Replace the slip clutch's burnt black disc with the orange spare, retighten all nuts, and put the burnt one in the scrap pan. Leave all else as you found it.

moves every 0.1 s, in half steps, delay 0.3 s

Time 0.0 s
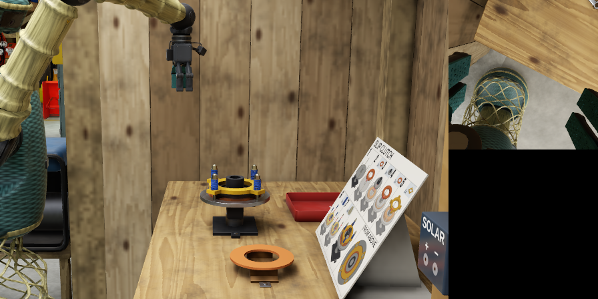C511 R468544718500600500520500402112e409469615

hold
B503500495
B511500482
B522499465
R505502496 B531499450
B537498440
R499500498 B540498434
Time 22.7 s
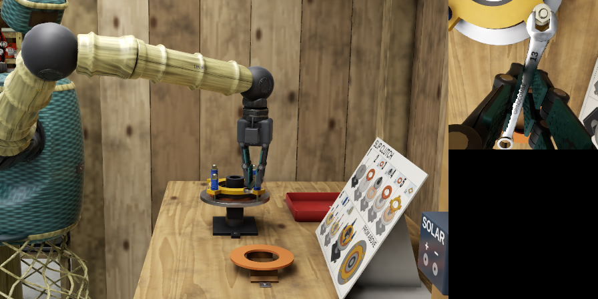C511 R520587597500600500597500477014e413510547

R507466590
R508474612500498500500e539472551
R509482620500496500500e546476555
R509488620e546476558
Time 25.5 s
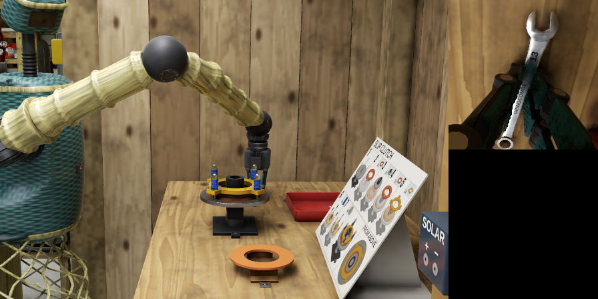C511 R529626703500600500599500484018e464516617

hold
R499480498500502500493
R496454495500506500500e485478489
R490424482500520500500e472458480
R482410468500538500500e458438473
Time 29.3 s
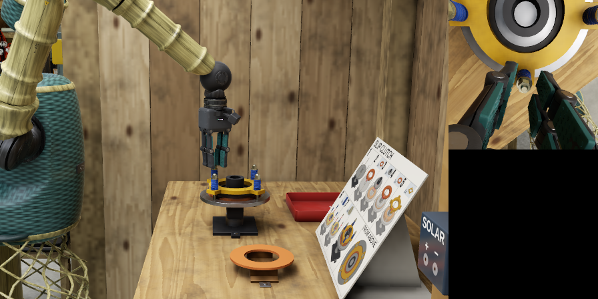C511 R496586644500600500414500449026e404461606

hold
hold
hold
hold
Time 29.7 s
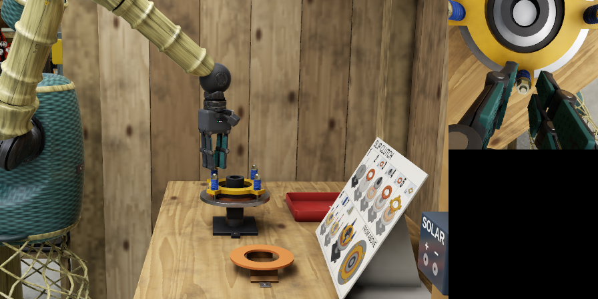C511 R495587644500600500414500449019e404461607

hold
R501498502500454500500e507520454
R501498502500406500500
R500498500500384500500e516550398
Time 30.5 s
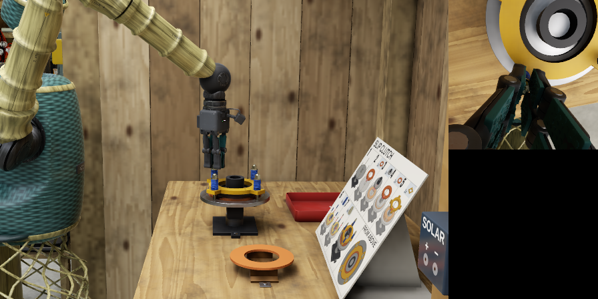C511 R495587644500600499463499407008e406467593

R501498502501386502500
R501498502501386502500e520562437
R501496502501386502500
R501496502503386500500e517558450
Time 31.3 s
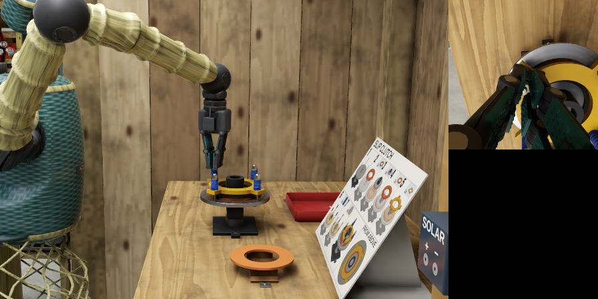C511 R495587644500600500597500477008e414491564

R501496502502390499500e515546471
R501496502502390499500
R501496502500390500500e514544477
R501496502500392500500
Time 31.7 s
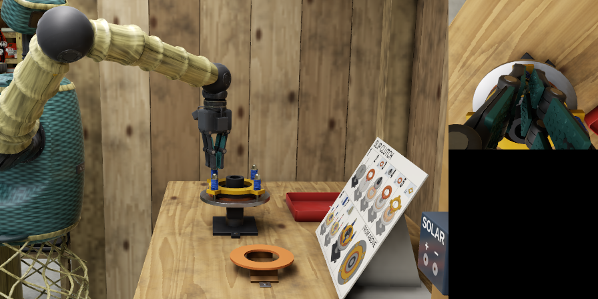C511 R495587644500600500584500555008e418501557

R501496502501390502500
R501496502501408502500e509530486
R501496502500442500500
R501496502500472500517
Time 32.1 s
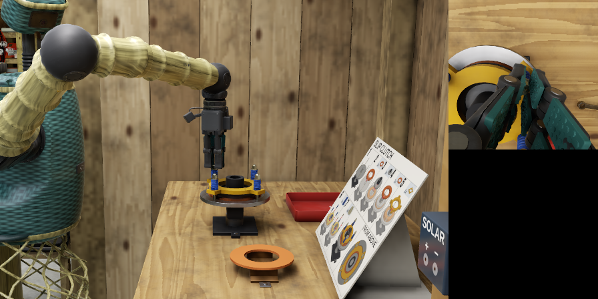C511 R495587644500600500517500599008e421511552

hold
hold
R498500501500500500500
R498500501500524500500
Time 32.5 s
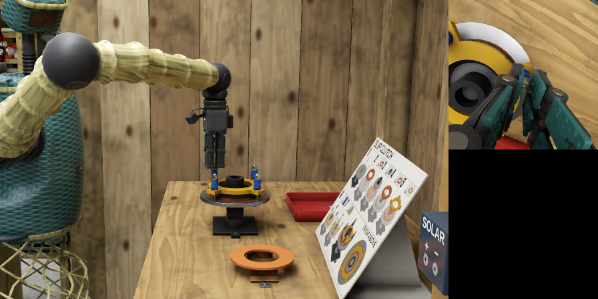C511 R495587644500600500479500598020e422515550

R500500500500566500500e492482507
R501500502500596500500
R498500501500606500500e489468515
R498498501500606500500
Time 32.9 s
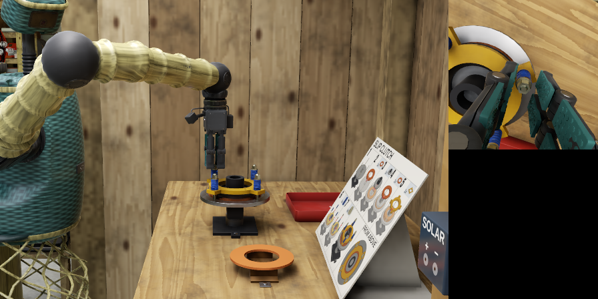C511 R495587644500600500492500600025e422514551

R500498500500604500500e487462519
R501498502500606500500
R498500501499608498500e486458523
R498500501499610498500
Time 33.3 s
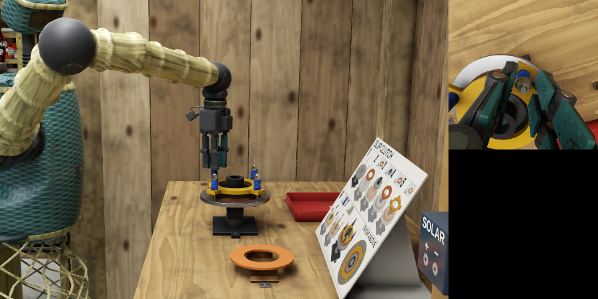C511 R495587644500600500564500577025e420507554

R498498501500610500500e485456529
R501498502500612500500
R501500502500612500500e483450539
R498498501500610500500
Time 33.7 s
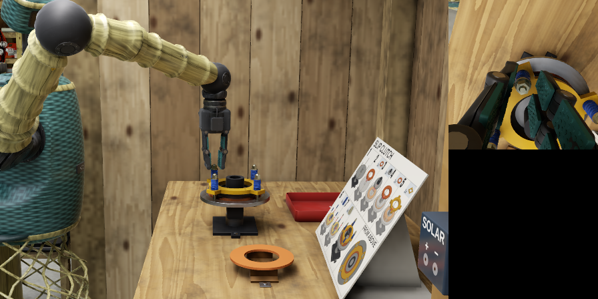C511 R495587644500600500600500507025e417498559

R498498501500612500500e483448547
R498498501499614498500
R500500500500614500500e482444561
R498498501500616500500e483446566
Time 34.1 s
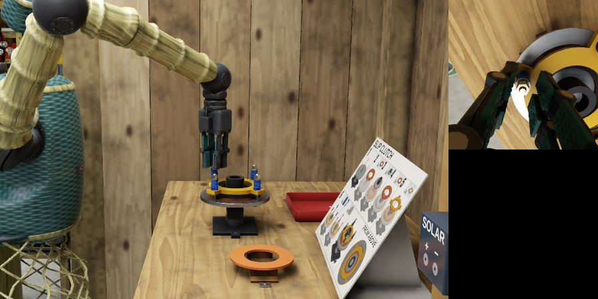C511 R495587644500600500571500430025e413487568

R500500500500618500500
R500500500498616501500e480444584
R500498503498616501500e482448588
R498498501499616498500
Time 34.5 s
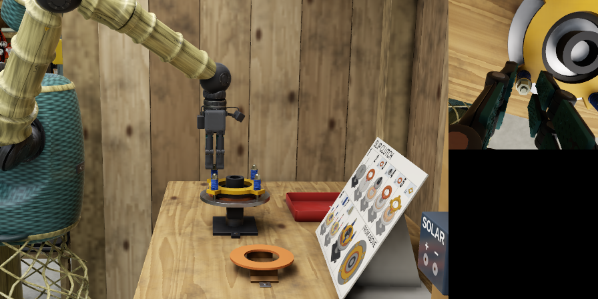C511 R495587644500600500493500400025e409475580

R500500500499616498500e482454601
R498500501500616500500
R500500500500618500500e488466607
R500500500498618501500
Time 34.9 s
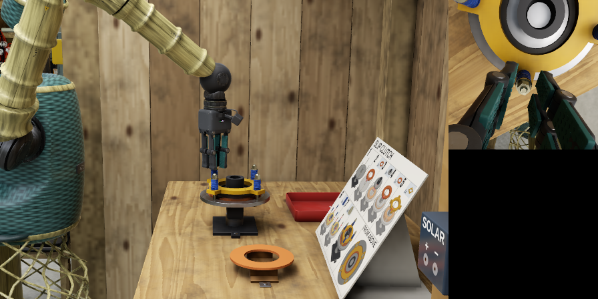C511 R495587644500600500419500441025e405464600

R500498500498586501500
R501498502499538498500e496494535
hold
R497500497500500500500
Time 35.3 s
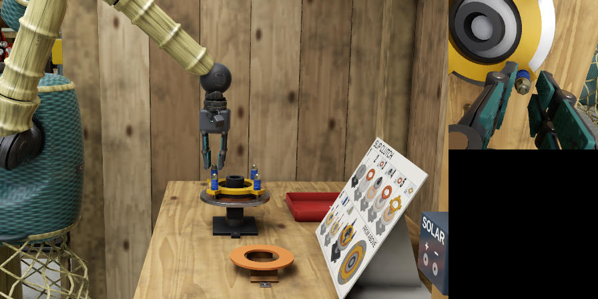C511 R495587644499600500402499522025e402456623

R498500501500500500475
hold
hold
hold
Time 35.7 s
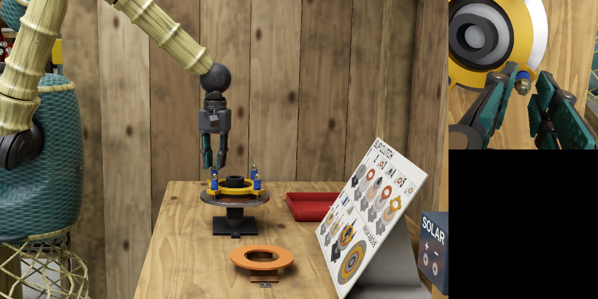C511 R495587644500600500405500531024e402455627

hold
R498500501500470500500
R498500501500424500500
R498500501501394502500e511526394
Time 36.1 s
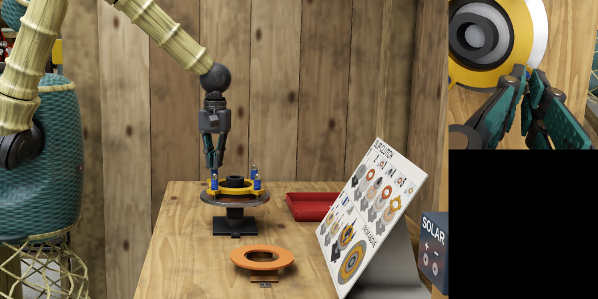C511 R495587644500600500405500531008e402455627

R500498500501384502500
R501498502501384502500e516542385
R501498502501384502500
R501498502501384502500e519552395
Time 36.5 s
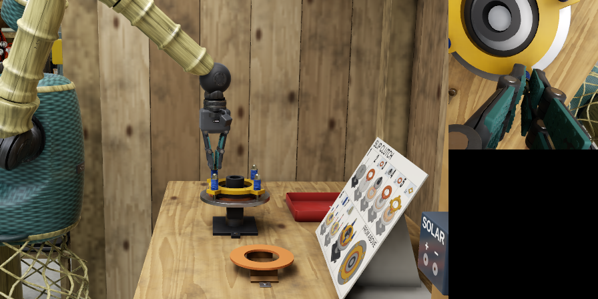C511 R495587644500600499403500474008e403458615

R501498502501384502500
R501498502503384503500e520560405
R501498502501386502500
R501498502501386502500e521562421
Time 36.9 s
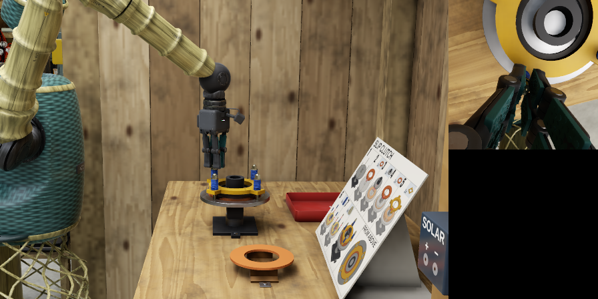C511 R495587644500600499457499410008e406467594

R501498502501386502500
R501498502501386502500
R501498502501384502500e521560442
R501498502501386502500
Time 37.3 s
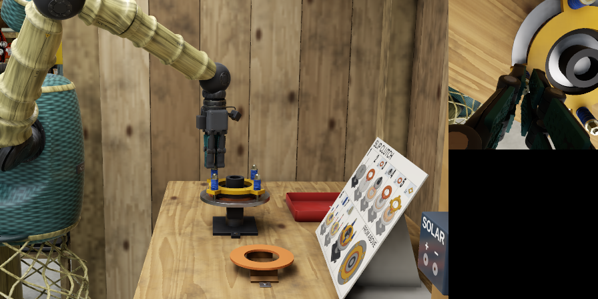C511 R495587644500600499540499408008e410479576

R501496502501390502500e517556456
R501496502501392502500
R501496502501390502500e516552464
R501496502500388500500
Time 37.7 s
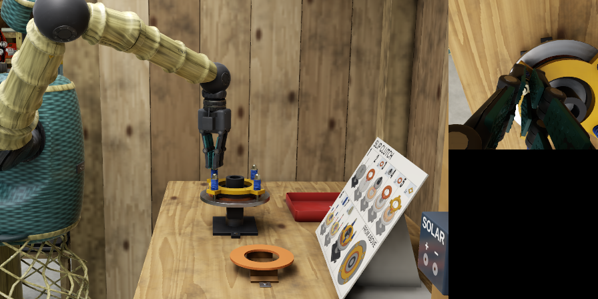C511 R495587644500600500595500469008e414491564

R501496502501390502500e515546471
R501496502501390502500
R501496502500392500500e513542478
R501496502500392500500
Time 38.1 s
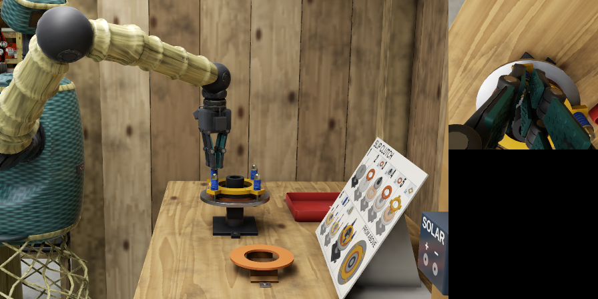C511 R495587644500600500587500549008e418501557

R501496502501390502500
R501496502500398500500e511536482
R501496502500428500500
R501496502501460502517
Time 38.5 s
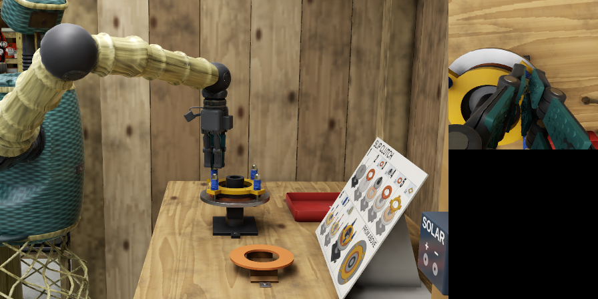C511 R495587644500600500525500597008e421510552

R501496502500484500500
R501496502500496500500
hold
R500502500500510500500
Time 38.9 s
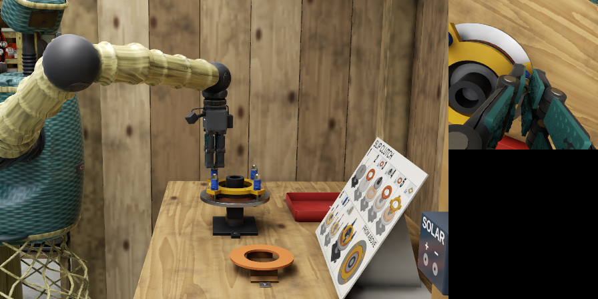C511 R495586644500600500479500598014e422516550

R500502500500548500500
R498500501500588500500e491474511
R498496504500604500500
R498498501500606500500e488464516
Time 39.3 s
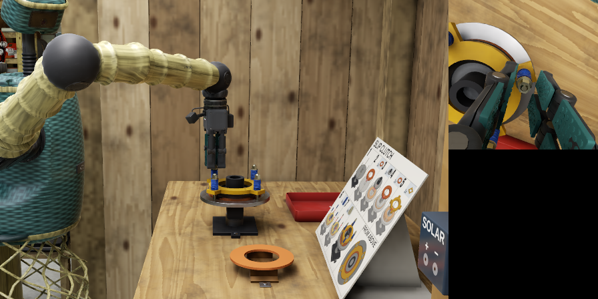C511 R496587644500600500485500599025e422515550

R500498500500606500500
R500500500500606500500e487462519
R500500503500608500500
R500500500499610498500e487458525
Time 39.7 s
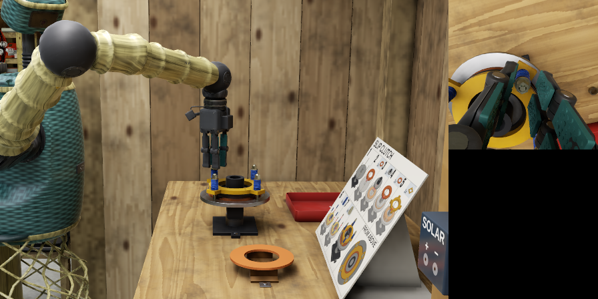C511 R495586644500600500558500582025e420509553

R500498500499610498500
R498498501500612500500e484454530
R498498501500610500500
R500500500500610500500e483452539
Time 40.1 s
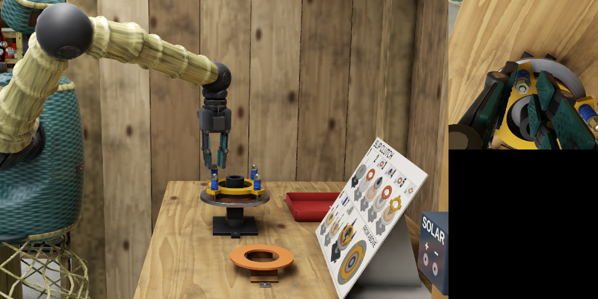C511 R495587644500600500599500514025e417500558

R501498502500612500500
R500498503500614500500e481446551
R498498501499614498500
R498500501499616498500e480442563
